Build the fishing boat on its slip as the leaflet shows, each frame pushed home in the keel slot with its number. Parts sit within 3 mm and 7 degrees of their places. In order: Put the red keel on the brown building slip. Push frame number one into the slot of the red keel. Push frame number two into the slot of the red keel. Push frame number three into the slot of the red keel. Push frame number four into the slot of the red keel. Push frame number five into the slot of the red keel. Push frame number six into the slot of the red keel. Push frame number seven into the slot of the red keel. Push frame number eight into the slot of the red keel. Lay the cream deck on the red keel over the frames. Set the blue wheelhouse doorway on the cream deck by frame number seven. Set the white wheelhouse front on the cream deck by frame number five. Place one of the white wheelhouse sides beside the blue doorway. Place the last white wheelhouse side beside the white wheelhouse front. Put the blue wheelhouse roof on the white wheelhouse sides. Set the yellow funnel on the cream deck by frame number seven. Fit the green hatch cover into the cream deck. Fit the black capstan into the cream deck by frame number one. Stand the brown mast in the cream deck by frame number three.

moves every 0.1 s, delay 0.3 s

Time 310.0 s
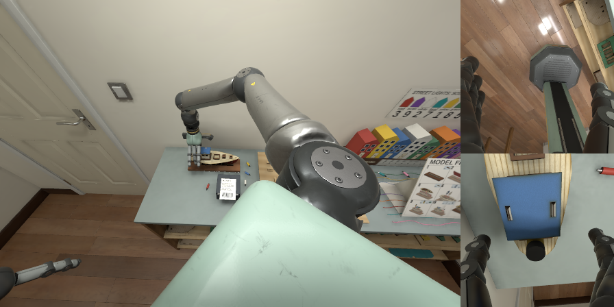C548 R454659390500600496496496400124t500430647i523600632m500572647r477601631e514553363 L391615247501600500564500577126t500576645i523426647m500426647r477426647e378517179 E449549

Rt500501499m500499500
R500494499t500506500m500495500
R500488498t500510500m500492500
R501481498t500511500m500490500
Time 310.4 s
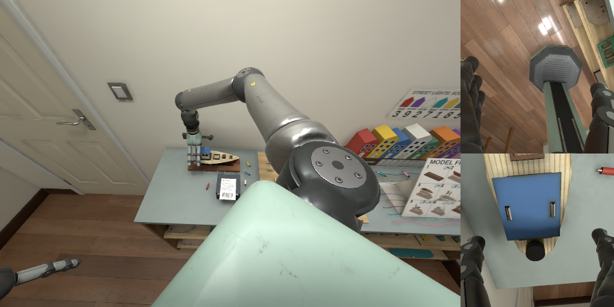C548 R454659390500600496496496400126t500425645i523603629m500574646r477602630e514553363 L391615247500600500564500577126t500576645i523426647m500426647r477426647e378517179 E449549

R502476499t500510500m500490500
R508476498t500508500m500489500
R517480497500501500500t500506500m500489500
R528485495500502500500t500505500m500489500
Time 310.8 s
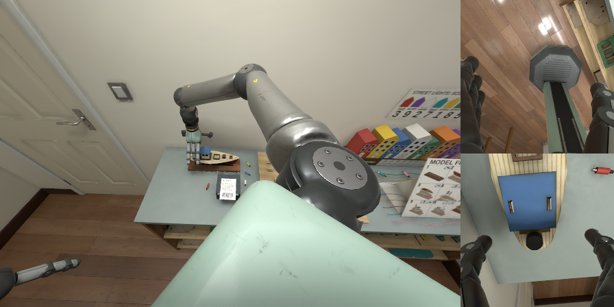C548 R454653390500600497497497400109t500436645i523603629m500564647r477602630e515551363 L391615247501600500564500577126t500576645i523426647m500426647r477426647e378517179 E449549

R535489494500503500500t500506500m500489500
R542493493500503500500t500507499m500489500
R547495493499504500500t500508499m500488500
R551498492499504500500t500508500m500488500
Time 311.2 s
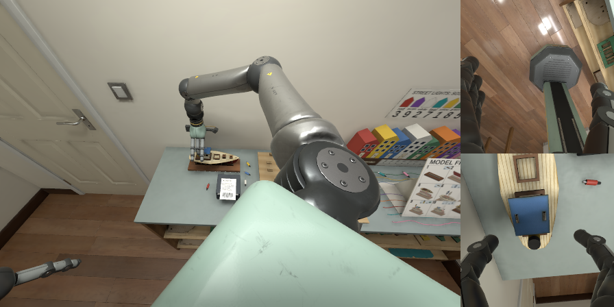C548 R463646389500600497494497400089t500443646i523603629m500551647r477602630e525546365 L391615247501600500564500577126t500576645i523426647m500426647r477426647e378517179 E449549

R552501492500504500500t500508500m500489500
R553503491500505500500t500509500m500495500e547502490
R554504491500505499500t500509500m500496500e546504487
R553506491500505499500t500509500
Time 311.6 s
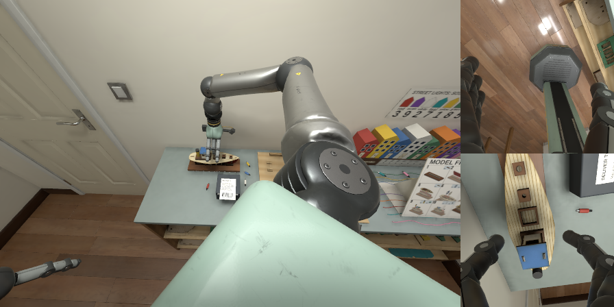C548 R480644387499600497490497401070t500450645i523603629m500539647r477602630e546547364 L391615247501600500564500577126t500576645i523426647m500426647r477426647e378517179 E449549

R553508491499505500500t500509500
R553507491500505500500t500502500i500499501m500494499
R554509491500505499500t500501500i500500499m500499500
R553509491500505499500t500502500i500500499m500501500
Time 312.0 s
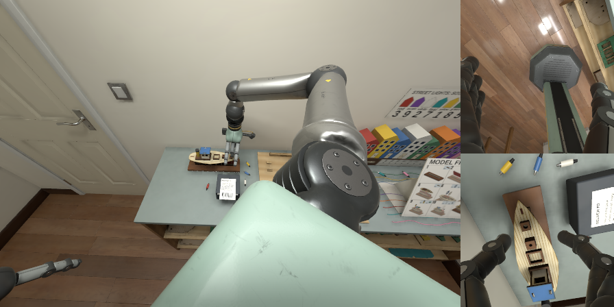C548 R506647383499600497481497402053t500461645i523603629m500532647r477602630e567550358 L391615248501600500564500577126t500576645i523426647m500426647r477426647e378518179 E449549

R552510491500505500500t500504500i500501499
R552511491500505500500i500501500
R552510492500506500500e528498473
R552510492500506499500e524495474
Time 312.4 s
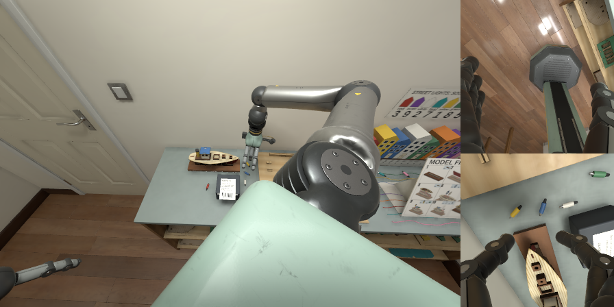C548 R526651381499600497475497403049t500463645i523602629m500530647r477602630e586555347 L390615248500600500564500577126t500576645i523426647m500426647r477426647e377518179 E449549

R553511491500505499500e523498472
R551511491501505500500e522501470
R553511491500506500500e519500472
R553511492500506500500e516499473
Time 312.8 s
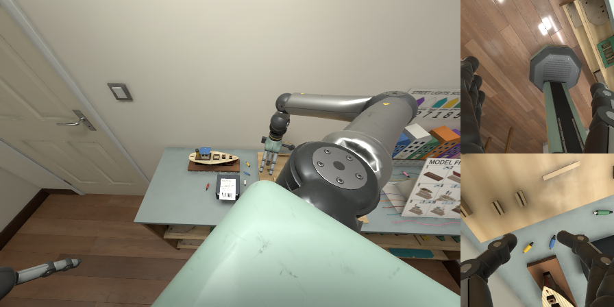C548 R552656377499600497466497406047t500466645i523603629m500531647r477602630e599556333 L390615248500600500564500577126t500576645i523426647m500426647r477426647e377517179 E449549

R552511492500505500500e513500477
R552511491500505499500e511500478
R552511491501505499500
R552511491501505500500
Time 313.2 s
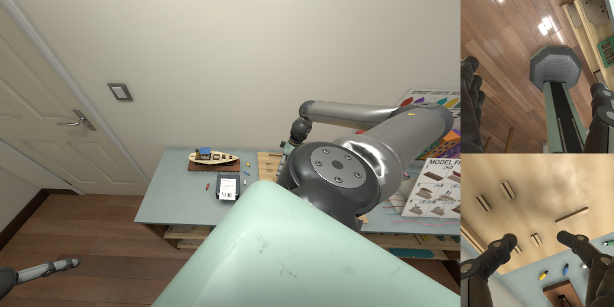C548 R575662374499600497458496409047t500466645i523603629m500531647r477602630e608556321 L390616248500600500564500577126t500576645i523426647m500426647r477426647e377518179 E449549

R552511491500505500500
R552511491500505500500e504503491
R550511492501504500500e503504492
R549511492501504499500e502505497
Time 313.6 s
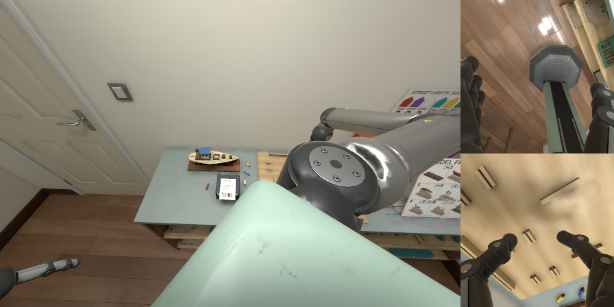C548 R595666371499600497452497412047t500466645i523603629m500531647r477602630e612555312 L390615248500600500564500577126t500576645i523426647m500426647r477426647e377518179 E449549

R546509492500503499500
R539507493500503500500
R532506494e498507502
R523505495500502499500e499511502
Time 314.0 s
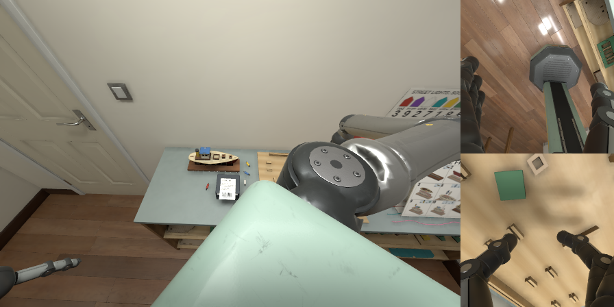C548 R620672368499600497446497416047t500466645i523603629m500531647r477602630e613556309 L390615248500600500564500577126t500576645i523426647m500426647r477426647e377518179 E449549

R514503497
R507500498
R502499498501500500500
hold
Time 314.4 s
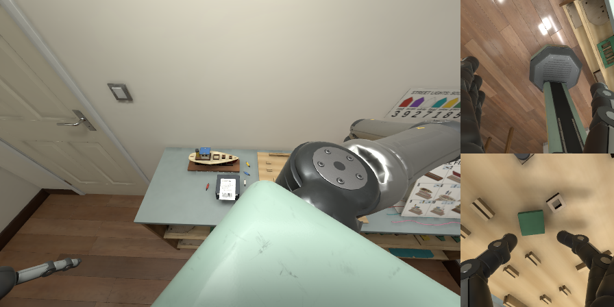C548 R632675366499600497443497418047t500466645i523603629m500531647r477602630e612560310 L390616248500600500564500577126t500576645i523426647m500426647r477426647e377518179 E449549

R500499499
hold
R500507499500498500500
R499518499500497500500t500502500m500499500
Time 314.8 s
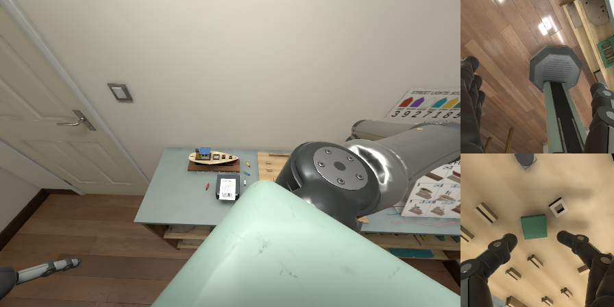C548 R634675366499600497443497418047t500466645i523603629m500531647r477602630e612560310 L390616248500600500564500577126t500576645i523426647m500426647r477426647e377518179 E449549

R499520500500497500500t500505500m500495500
R500516500t500506500
R500508499t500506500m500495500
R500502498t500506500m500495500
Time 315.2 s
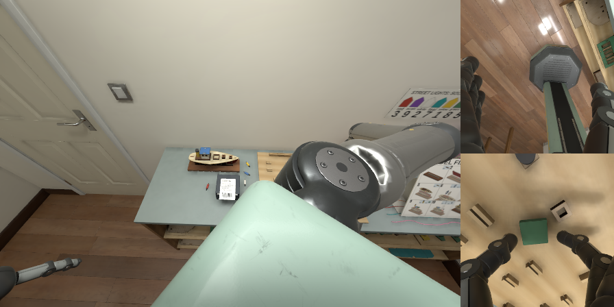C548 R633681366499600497445497416046t500467645i523603629m500531647r477602630e611562312 L390616248500600500564500577126t500576645i523426647m500426647r477426647e377518179 E449549

Rt500506500m500495500
Rt500506500m500495500
Rt500504499m500495499
Rt500508497i500497503m500487496r500497502
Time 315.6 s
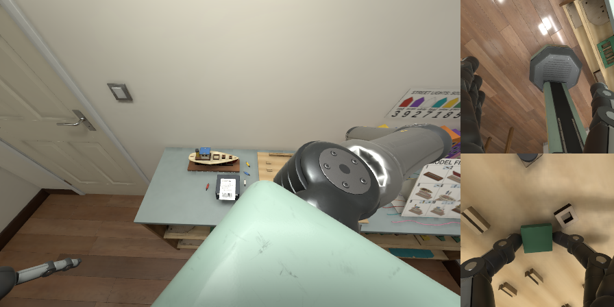C548 R633684366499600497446497416035t500473645i523603629m500526647r477602630e610565314 L390616248500600500564500577126t500576645i523426647m500426647r477426647e377518179 E449549

Rt500512495i500494505m500480492r500494505
Rt500513495i500492506m500479492r500494505
Rt500514496i500494505m500479493r500494505
R500496499i500494505r500494505
R500492499i500493505r500493505
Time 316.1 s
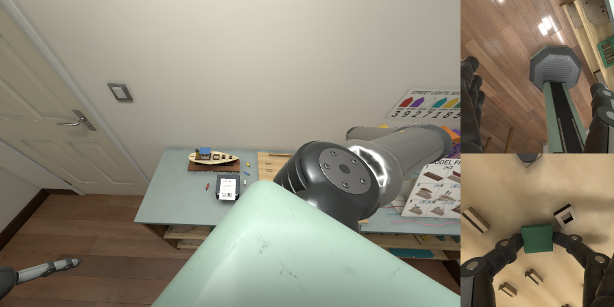C548 R634684366499600497446497416030t500476645i523599633m500524646r477598633e610565314 L390616248500600500564500577126t500576645i523426647m500426647r477426647e377518179 E449549

R500487499i500494504r500494504
R499483498
R492481499i500496502r500496502
R483481501500499501500i500496502r500496502
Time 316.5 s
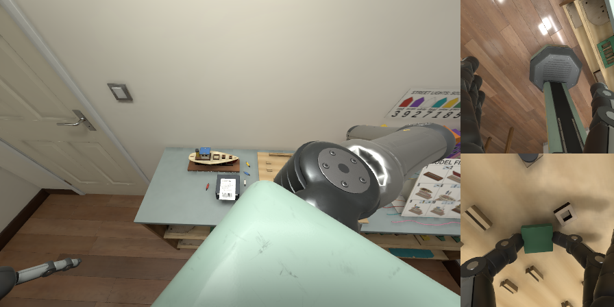C548 R633682366499600497446497416030t500476645i523591639m500524646r477591639e610564313 L390616248500600500564500577126t500576645i523426647m500426647r477426647e377518179 E449549

R473481503500498501500i500495503r500496502e504492493
R464481505500497500500i500495502r500495503
R458482506500497500500
R454483506500496500500
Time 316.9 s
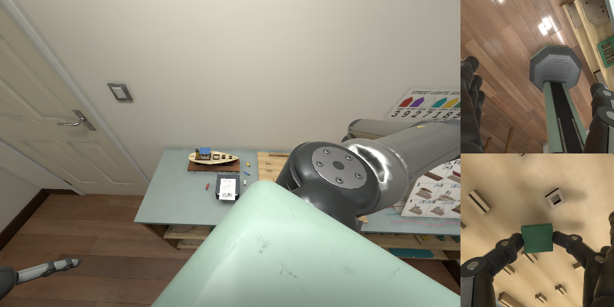C548 R630675366499600497447497415030t500476645i523586641m500524646r477586641e612559311 L390616248500600500564500577126t500576645i523426647m500426647r477426647e377518179 E449549

R451484506500495500500i500496502e499498505
R449485507500495501500e497499507
R448486507500495501500e495499513
R447487507500494500500e493501517
